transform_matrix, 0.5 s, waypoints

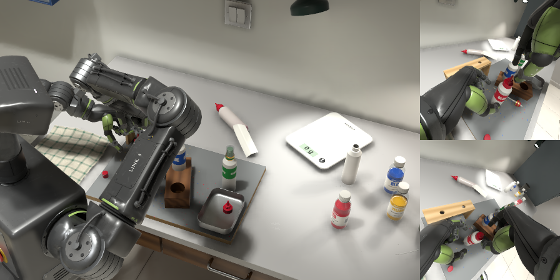R 403 83 194, 1 2 -100, 82 -57 0, 23, tips 15 20 124, 15 74 126, 6 44 74, -10 40 66, -22 39 60. L 405 126 112, -8 -75 -66, -99 11 -1, 34, tips 15 -13 124, 15 -80 125, 6 -44 74, -10 -40 66, -21 -39 60. Base. Camera -291 -846 1187, 53 51 -67, 69 -72 0
right matrix: 0.573 0.819 0.015 0.403 0.819 -0.573 0.024 0.083 0.028 -0.002 -1.000 0.194; gripper: 0.023; thumb: 0.015 0.020 0.124; index: 0.015 0.074 0.126; middle: 0.006 0.044 0.074; ring: -0.010 0.040 0.066; little: -0.022 0.039 0.060
left matrix: -0.084 -0.993 -0.078 0.405 -0.654 0.114 -0.748 0.126 0.752 -0.012 -0.659 0.112; gripper: 0.034; thumb: 0.015 -0.013 0.124; index: 0.015 -0.080 0.125; middle: 0.006 -0.044 0.074; ring: -0.010 -0.040 0.066; little: -0.021 -0.039 0.060
base: 0.000 0.000 0.000

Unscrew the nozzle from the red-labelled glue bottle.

right matrix: 0.578 0.816 -0.002 0.400 0.816 -0.578 0.000 0.086 -0.001 -0.002 -1.000 0.188; gripper: 0.024; index: 0.015 0.073 0.126; middle: 0.006 0.044 0.073; little: -0.021 0.039 0.060
left matrix: -0.064 -0.995 -0.073 0.406 -0.641 0.097 -0.761 0.126 0.764 -0.002 -0.645 0.105; middle: 0.006 -0.044 0.075
